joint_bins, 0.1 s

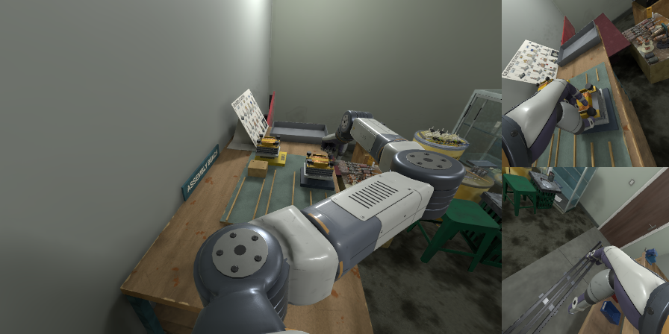R joints 97 15 -73 83 -120 94 -117, 624 1 274, 0 0 -100, 100 0 0, 96, tips 15 -12 123, 21 106 124, 4 106 125, -13 107 122, -28 104 102. L joints 94 17 92 64 -99 -50 7, 477 769 144, 0 3 -100, -5 -100 -3, 15, tips 15 -26 125, 15 -68 125, 6 -43 74, -10 -40 66, -21 -39 59. Torso joints 667. Base. Head 83 31. Camera 61 89 551, 10 85 -52, 99 -12 0

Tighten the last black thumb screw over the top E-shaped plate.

128 128 128 128 128 128 128 255 128 128 128 128 128 128 128 128 128 128 128 128 128 128 128 127 128 128 128 129 129 128 40 128 128 128 128 128 128 128 128 128 128 128 128 128 128 128 128 128 128 128 128 128
